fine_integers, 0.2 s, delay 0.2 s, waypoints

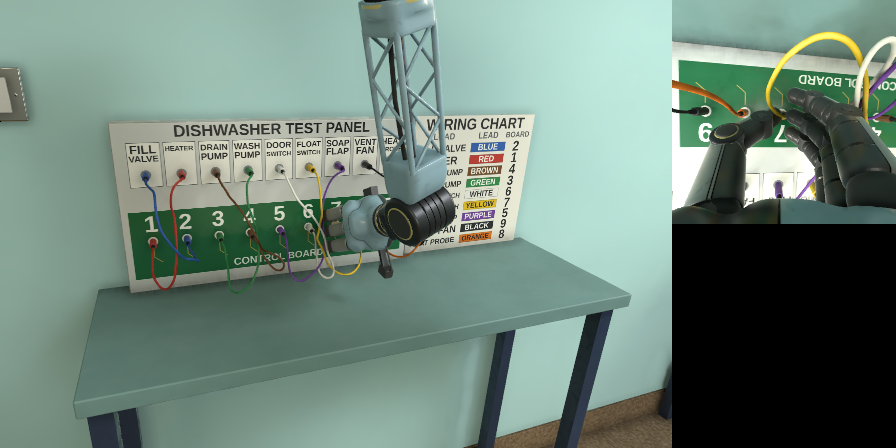R 787 8 109, 87 -24 -42, 27 96 0, 4, tips 0 -15 176, 30 12 178, 0 13 179, -30 13 178. Camera 118 626 450, 70 -62 -34, -66 -75 3
78684,806,10902,2685,19920,-1720,408,0,-1459,17617,3034,1210,17842,0,1279,17872,-3034,1252,17825

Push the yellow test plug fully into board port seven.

78795,272,10930,2794,19904,-1793,14,0,-1312,17625,3034,323,17856,0,1168,17792,-3034,374,17835
